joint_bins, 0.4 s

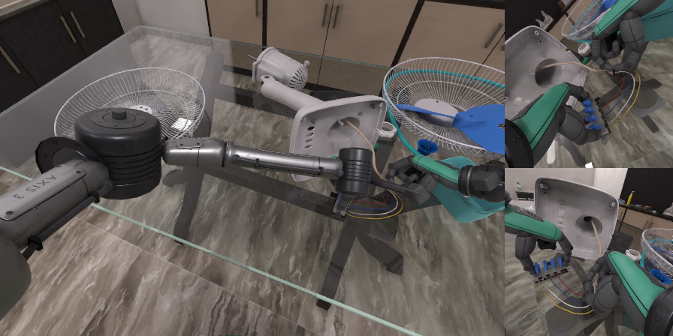R joints 27 45 -25 81 97 -53 -26, 530 -218 37, -11 53 -84, 88 45 16, 0, tips 17 36 107, 19 52 108, 7 45 62, -10 43 56, -22 42 50. L joints 75 7 -97 83 33 -67 78, 498 -116 31, 0 1 -100, -97 22 0, 59, tips 14 -9 124, 23 -82 126, 6 -85 126, -10 -41 57, -21 -41 52. Torso joints 255. Camera 128 16 543, 62 14 -77, 20 -98 -2

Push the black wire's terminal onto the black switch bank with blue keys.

123 128 139 125 147 119 128 0 128 128 128 128 128 128 128 128 128 128 128 128 128 128 128 124 150 139 154 120 141 143 118 128 128 128 128 128 128 128 128 128 127 127 128 128 127 127 128
